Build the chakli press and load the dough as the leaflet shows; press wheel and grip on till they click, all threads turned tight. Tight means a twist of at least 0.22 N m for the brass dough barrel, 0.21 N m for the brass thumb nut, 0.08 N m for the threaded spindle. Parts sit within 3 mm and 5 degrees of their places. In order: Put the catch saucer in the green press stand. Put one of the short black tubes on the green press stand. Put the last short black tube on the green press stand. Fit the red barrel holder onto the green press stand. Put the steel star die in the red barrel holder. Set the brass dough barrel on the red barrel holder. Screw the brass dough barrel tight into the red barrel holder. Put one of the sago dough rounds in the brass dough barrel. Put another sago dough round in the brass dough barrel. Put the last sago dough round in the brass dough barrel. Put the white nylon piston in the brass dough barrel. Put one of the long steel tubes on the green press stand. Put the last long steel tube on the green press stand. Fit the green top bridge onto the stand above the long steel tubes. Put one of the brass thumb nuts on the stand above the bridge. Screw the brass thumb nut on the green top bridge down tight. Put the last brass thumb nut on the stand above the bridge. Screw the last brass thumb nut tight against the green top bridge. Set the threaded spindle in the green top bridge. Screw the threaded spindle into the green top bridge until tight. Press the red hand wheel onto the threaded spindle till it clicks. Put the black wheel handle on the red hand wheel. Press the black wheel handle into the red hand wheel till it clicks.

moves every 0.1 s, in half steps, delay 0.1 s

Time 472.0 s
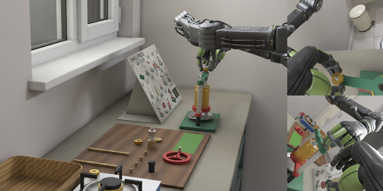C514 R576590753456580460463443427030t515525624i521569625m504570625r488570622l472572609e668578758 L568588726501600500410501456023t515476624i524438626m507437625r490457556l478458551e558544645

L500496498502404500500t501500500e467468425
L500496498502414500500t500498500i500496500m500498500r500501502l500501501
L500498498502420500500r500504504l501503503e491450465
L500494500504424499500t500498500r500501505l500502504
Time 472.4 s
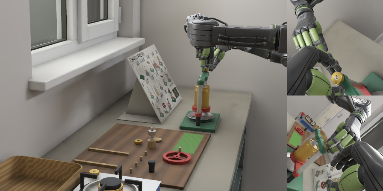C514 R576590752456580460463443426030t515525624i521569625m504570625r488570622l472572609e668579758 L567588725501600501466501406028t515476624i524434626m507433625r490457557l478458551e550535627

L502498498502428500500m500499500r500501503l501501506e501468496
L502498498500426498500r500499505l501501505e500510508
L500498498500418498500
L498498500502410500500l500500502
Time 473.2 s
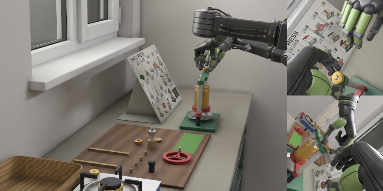C514 R576590753456580460464443426030t515525624i521569625m504570625r488570622l472572609e668577758 L567588725499600502574502433028t515475624i524432626m507432625r490459565l478461559e554532637

L500498498500394500500
L499498496498394500500e562504583
L501498494498394498500e564502577
L501498494500398498500e565504570
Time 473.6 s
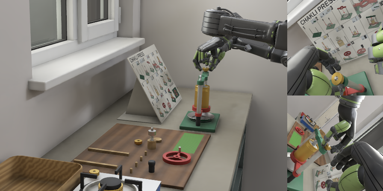C514 R576590753455580460464443426030t515525624i521569625m504570625r488570622l472572609e668578758 L566588726498600501600502504028t515475625i524432626m507432625r490460566l479461559e565533655

L503496495500430500500t500498500
L503498495500472500500t500499500
hold
hold
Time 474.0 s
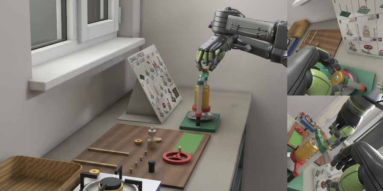C514 R576590753456580460463443427030t515525624i521569625m504570625r488570622l472572609e668578758 L567588725498600499585502553027t515474625i524432626m507432625r490460566l479461559e574534664

L499496496t500496500i499504500m500503500
L498496498500502500500t500499500i499506500m500505500
L498496498500504500500
L500496498500512502500i500506500m500505500
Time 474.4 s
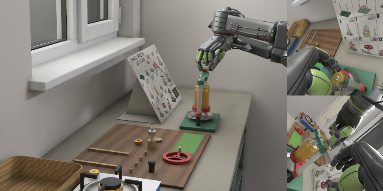C514 R576590753455580460464443426030t515525624i521569625m504570625r488570622l472572609e668578758 L567588725499600499585501552024t515474625i524435626m507435625r490460566l479461559e574534664

L500496498500550500500i500506500m499500500
L498498498500592500500t501495499i500502499m499501499e448476445
L499498496500612500500t500490497i500502498m500503498r500500499l500500499
L501498496498616500500t500484496i499504498m500506498r500500497l501500497
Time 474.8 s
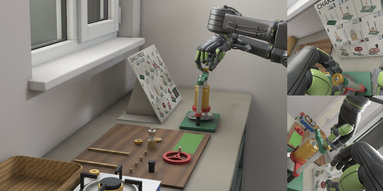C514 R576590753455580460464443427030t515525624i521569625m504570625r488570622l472572609e668578758 L566588726498600500598502518022t516475625i524440626m506437625r490460566l479461559e568531658

L499498496498618500500t499483495i499506498m500506498e443490411
L499498496500616500500t498485496r500500497l501499497
L499498494500608500500r500500497l501499497
L497498496500602500500e472502432
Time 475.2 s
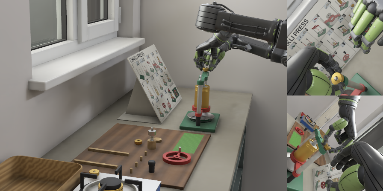C514 R576590753455580460464443427030t515525624i521569625m504570625r488570622l472572609e668578758 L567588726499600500577501436019t517472624i524439625m506438625r490460563l479461556e556529639

L497498496500594500500t497486496r500500497l500500498
L497496496500582500500
L495498497500576498500r500499497l500500498
L495498497500574498500
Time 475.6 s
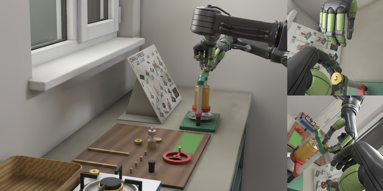C514 R576590753455580460463443426030t515525624i521569625m504570625r488570622l472572609e668578758 L568588726499600500518500402019t516472624i524439625m506437625r490460559l479460554e551530628

L495498497502576500500
Re496496499 L496498499502576500500t497486496m500507497r499499498l500499499e504558522
L498498498500580498500
L498498498498588498500
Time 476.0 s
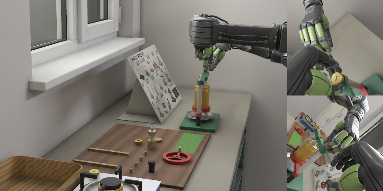C514 R576590753455580460464443426030t515525624i521569625m504570625r488570622l472572609e668578758 L568588726500600501463501407019t517472624i524439625m506437625r490459557l479460552e550539628

L498498498498594500500
L498498498500594500500r500498499l500499499
L500498498500592498500
L502498498500574498500
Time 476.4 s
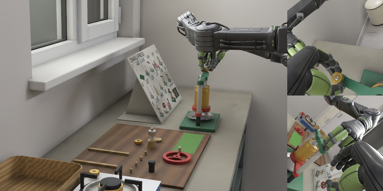C514 R576590753455580460464443426030t515525624i521569625m504570625r488570622l472572609e668578758 L567588725500600500413500451019t516472624i524439625m507437625r490458556l478459551e557545643

L502498498500538498500
hold
hold
hold
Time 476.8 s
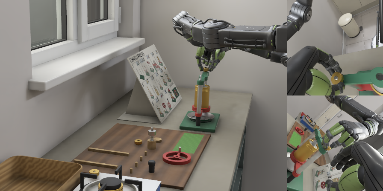C514 R576590753456580460464443426030t515525624i521569625m504570625r488570622l472572609e667578758 L567588725502600500402502482019t516472624i524439625m507437625r490457555l478458550e564543654

L502498498500500500500
hold
hold
L502498498t497487496
Lt498491498i499504499m499505498
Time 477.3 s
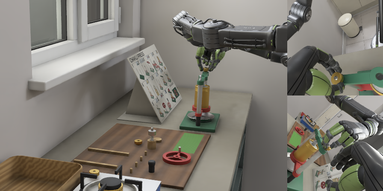C514 R576590753455580460464443426030t515525624i521569625m504570625r488570622l472572609e668578758 L567588725502600500402502482019t516472624i524439625m507437625r490457555l478458550e564543654

L502498500500498500500t500498500i500501500m500501500
L502498502498486500500t500502500i500498500m500499500
L500498502498454500500t500503500i500496500m500496500
L500498500500424500500m500497500
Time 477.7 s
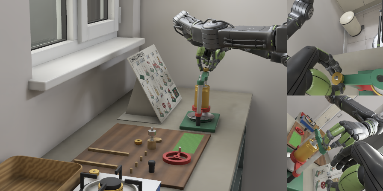C514 R576590753455580460464443427030t515525624i521569625m504570625r488570622l472572609e668578758 L567588726501600499405500468024t516475624i524437625m507435625r490457555l478458550e561544650

L499498496502408500500e446510407
L501498496502404500500t500499500e456484413
L502496498502406500500
L502496498502414500500
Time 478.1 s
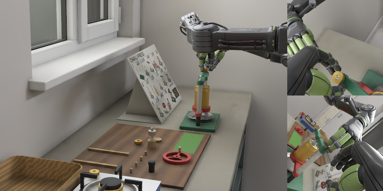C514 R576590752456580460463443426030t515525624i521569625m504570625r488570622l472572609e668578758 L567588726500600500441500420026t516475624i524435625m507433625r490457555l478458550e553544635

L502496500502420500500i500498500r500501501l500501501
L502498500502424498500
L500498498502424498500r500501502e501450496
L500498498502424500500l501500501
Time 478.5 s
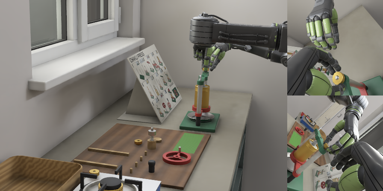C514 R576590753456580460463443426030t515525624i521569625m504570625r488570622l472572609e668578758 L567588726500600500503500400027t516475624i524433625m507433625r490458557l478459551e550534627

L502496498502424500500
L502498498502416500500
L500498500502404500500m500499500r500500501l500500501e524484558
L500498500500394500500r500500502l500501502
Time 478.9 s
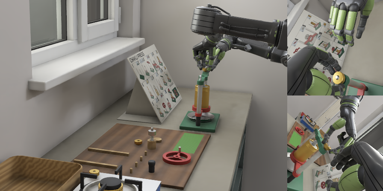C514 R576590753456580460463443426030t515525624i521569625m504570625r488570622l472572609e668578758 L567588726500600501561501420027t516475624i524433625m507433625r490458558l478459552e553529634

L500498498500386500500e547488591
L502498498502382500500t500499500r500500502
L502498498500382500500r500501501l501500501
L501500496500382498500t500498499r500501501
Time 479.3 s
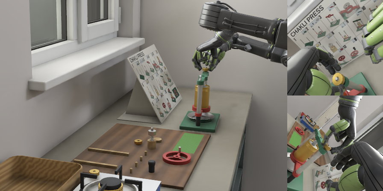C514 R576590753455580460464443426030t515525624i521569625m504570625r488570622l472572609e668578758 L566588726498600501598502482029t515476625i524433625m507432625r490458560l478460554e561527648

L501498496500380498500t501497499e572528583
L503500493498410498500l500500501
L505498493498460500500
hold
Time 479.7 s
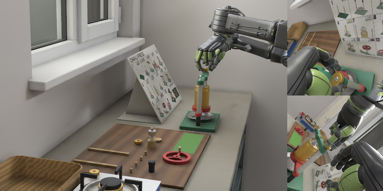C514 R576590753455580460464443427030t515525624i521569625m504570625r488570622l472572609e668578758 L566588726498600499585502553027t515474624i524433625m507432625r490459561l478460555e574533664

Lt501499500
Lt500501500i500501500m500501500r500501503l500501502
L500498498i500505500m500505500r500501505l501501504
L500500498500502500500t499501500
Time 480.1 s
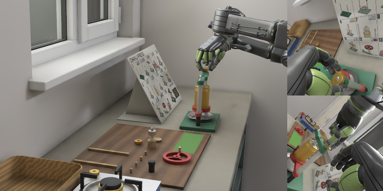C514 R576590753455580460464443426030t515525624i521569625m504570625r488570622l472572609e668578758 L566588725498600499585502553027t516475624i524433625m507433625r490460562l478461556e574533664

Li500505500m500505500
L499498496502504500500i500505500m500505500r500500501
L500498498502534500500i500505500m500499500
L500498500500578500500t500499500i499501500m500501500e456480454
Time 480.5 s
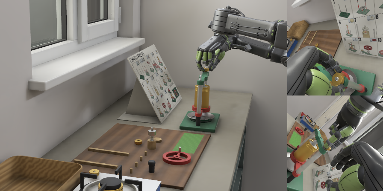C514 R576590753455580460464443426030t515525624i521569625m504570625r488570622l472572609e668578758 L566588725498600500587502549023t515476624i524439626m507438626r490460566l479461559e574533664

L500498498500606500500t500493499i499502499m499503499r500500499l500500499
L501498496500616500500t501488498i499504498m499506498r500500497l500500498e439474420
L501498496500618502500t500485496i499507497m499506497l501500497
L501498496500616502500t499486497r500500497
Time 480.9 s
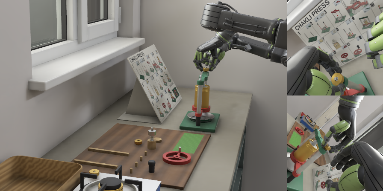C514 R576590753455580460464443427030t515525624i521569625m504570625r488570622l472572609e668578758 L567588726498600501592502462020t517474624i524440625m506439625r490460564l479461557e559527646

L499498496500610500500t498486497i499508498m500507498r500500497l501499497e454508411
L499498496500604500500t498487497r500500497e466504425
L499498496500596500500r500500497l500500498e478500441
L497498496500584500500t498487497m500508497r500500497l500500498
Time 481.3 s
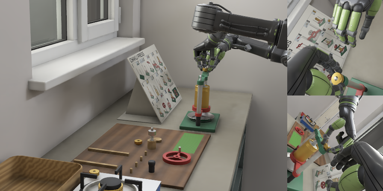C514 R576590753455580460463443426030t515525624i521569625m504570625r488570622l472572609e668578758 L567588726499600502546502411019t517473624i524440626m506438626r490460561l479460555e553528633

L497498496502574500500
L497498496502570500500
L497498496500570500500i498508497r500499498l500499499
L495498497500572500500e500552510
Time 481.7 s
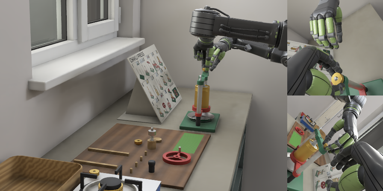C514 R576590753455580460464443426030t515525624i521569625m504570625r488570622l472572609e668578758 L567588726500600502491502400019t516474624i524440626m507439626r490460558l479460553e550531626

L495498497500572498500
L495500497498580498500t498487496r499499499l500499499
L497500496498590500500
L497500496500594500500
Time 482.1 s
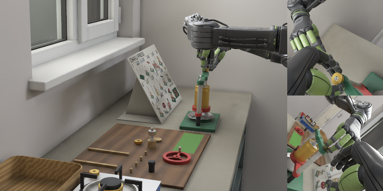C514 R576590753455580460463443426030t515525624i521569625m504570625r488570622l472572609e668579758 L568588726501600501438502421019t516474624i524440625m507439626r490459557l478459552e551541631

L497498496500592498500r500498499
L497500496500588498500
L498498498500564500500
L500498498498530500500
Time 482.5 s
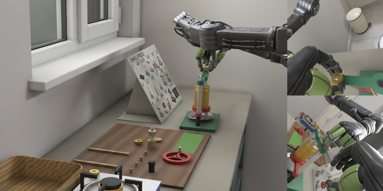C514 R576590753455580460464443426030t515525624i521569625m504570625r488570622l472572609e667578758 L567588725502600501403503475019t516473624i524440625m507439626r490457556l478459551e561544649

hold
hold
L499498496500500500500
Lt496488497m499508496
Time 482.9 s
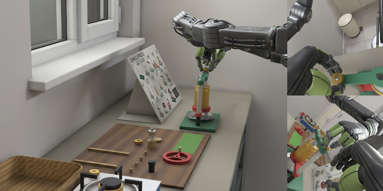C514 R576590752456580460464443426030t515525624i521569625m504570625r488570622l472572609e667578758 L567588725502600501402502483019t516473624i524440625m507439626r490457556l478459551e564543654

hold
hold
Lt498490497i499506498m500507497
L498498500500490498500t499496499i500502499m500503499
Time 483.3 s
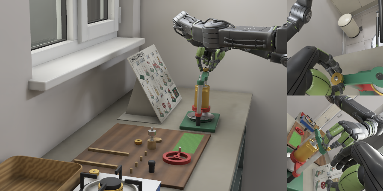C514 R576590753455580460464443426030t515525624i521569625m504570625r488570622l472572609e668578758 L567588725502600501401502483019t515473624i524440625m506438625r490457556l478459551e564543654

L498498500500458498500t501501500i500499500m500499500
L498498500500424500500t500503500i500497500m500497500
L498498498500406500500t500504500i499497500m500497500e446508403
L498498498500398498500t500503500
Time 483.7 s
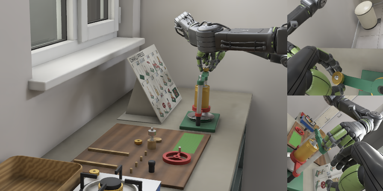C514 R576590753455580460463443427030t515525624i521569625m504570625r488570622l472572609e668579758 L567588726501600501414501448024t516475624i525437626m506436626r490457556l478459551e558545645

Re498500498 L500496498502402498500t500499500m500499500e468472425
L502496498502412498500t500497500
L502496498502420498500e489454466
L502498498502424498500
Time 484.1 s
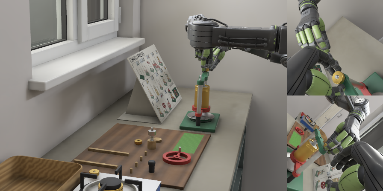C514 R576590753455580460463443426030t515525624i521569625m504570625r488570622l472572609e668578758 L567588726500600502473502404025t516475624i524435626m506434626r490457556l478459551e550538627

L500498498502426498500e501466496
L500500498502426498500e501508504
L500496498500414500500e504532522
L500496498500404500500
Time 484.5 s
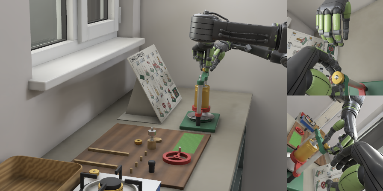C514 R576590753455580460464443426030t515525624i521569625m504570625r488570622l472572609e668578758 L566588725500600502530502405025t515475624i524436626m506434626r490457556l478459551e550537628

L500498500502398500500
L500496500500394500500e531488573
L500498498500394500500
L500498498500394500500t501499500e551490590
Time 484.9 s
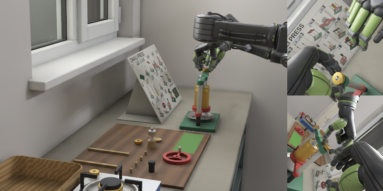C514 R576590753456580460463443426030t515525624i521569625m504570625r488570622l472572609e668579758 L566588726499600502583502444026t514476624i524436625m506434626r490457556l478459551e554536638

L502498498500394498500
L501498496498394498500t502497500e564488585
L501500494498394498500
L501496496500400500500t502497499e564508567
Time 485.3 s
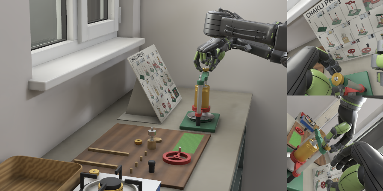C514 R576590753455580460463443426030t515525624i521569625m504570625r488570622l472572609e668579758 L566588726498600501598502518027t515477624i524436625m506434626r490457556l478459551e565534655

L503500493498438498500t501496499
L503498493498478500500t501497499
L501498494
hold
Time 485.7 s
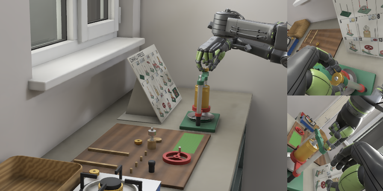C514 R576590753455580460463443426030t515525624i521569625m504570625r488570622l472572609e668579758 L566588725498600499585502553025t517475624i524436625m506434626r490457556l478459551e574536664

Lt499500500i500505500m500506500r500503510l501502509
Lt498500501
L500498498500502500500t498501501i500506500m500506500
Lt499498500i500501500m500502499l500500502
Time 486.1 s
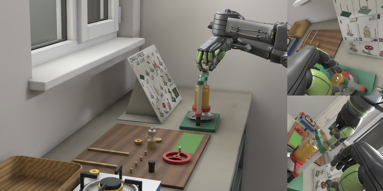C514 R576590753455580460464443426030t515525624i521569625m504570625r488570622l472572609e668579758 L566588725498600499585502553023t516476625i524439626m506438626r490460565l479461559e574536664

L502498498502512500500t501491498i499502499m500503498r500500499l500500499
L502498500502552500500t501485496i499504498m500505497r500500497l500500497
L500498498500592500500t501485496i499506498m500507497l501500497
L499498496500612500500t500486497i499507498m500509497r500500497e438474427
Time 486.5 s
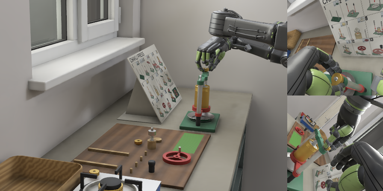C514 R576590753455580460464443427030t515525624i521569625m504570625r488570622l472572609e668579758 L566588726498600500596502529019t517474624i524440625m506438625r490460564l479461558e571535661

L500496498500616500500t500487497m499508497r500500497l501499497
L500496498500618500500t499486496
L500498498500616502500r500500497l500500498e449502408
L501498496500610502500m500507497r500499497l500500498
